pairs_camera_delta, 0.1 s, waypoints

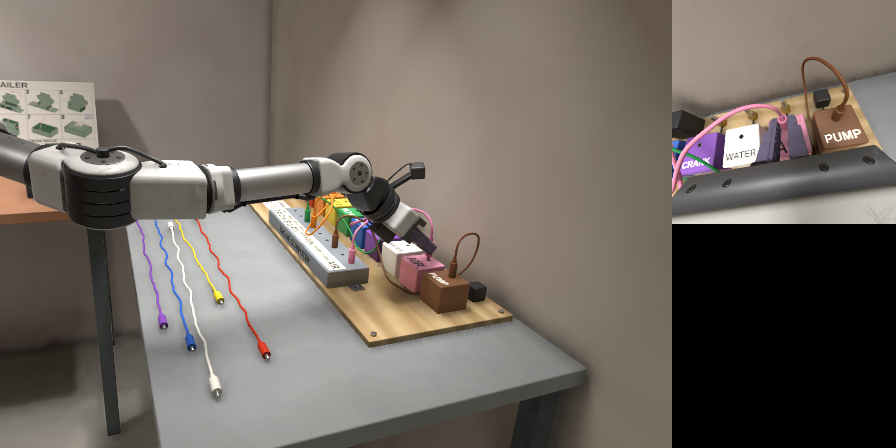R 165 38 968, 66 54 52, 40 33 -86, 12. Base. Camera 443, 6 -94 -33

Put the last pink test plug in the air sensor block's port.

position x=+0 y=+3 z=+2 rotation rx=-0.2 ry=+0.0 rz=+0.2 grip=-11 | base forward=+0 left=+1 turn_left=+0.0
